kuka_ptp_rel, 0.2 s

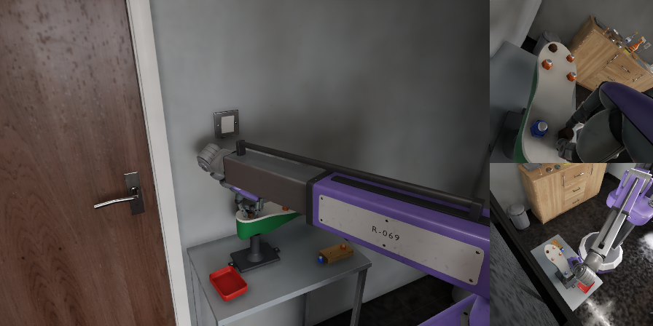R joints -18 86 243 -29 -110 127, 708 116 205, 0 0 -100, -39 -92 0, 3, tips 15 32 122, 16 63 122, 6 36 87, -9 32 79, -18 32 71. Torso joints 694. Base. Camera -53 488 755, 83 -39 -41, -43 -90 -2

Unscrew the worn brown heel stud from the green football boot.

PTP_REL {A1 -1.10, A2 -0.19, A3 -30.4, A4 -4.70, A5 8.73, A6 -14.26}
GRIP(0.0)
SET_thumb({thumb_x 1.2, thumb_y 10.8, thumb_z -3.9})
SET_index({index_x 1.6, index_y -10.4, index_z -3.0})
SET_middle({middle_x 1.0, middle_y -2.0, middle_z -3.2})
SET_ring({ring_x 0.0, ring_y -0.4, ring_z -1.7})
SET_little({little_x 1.7, little_y -1.2, little_z -4.6})
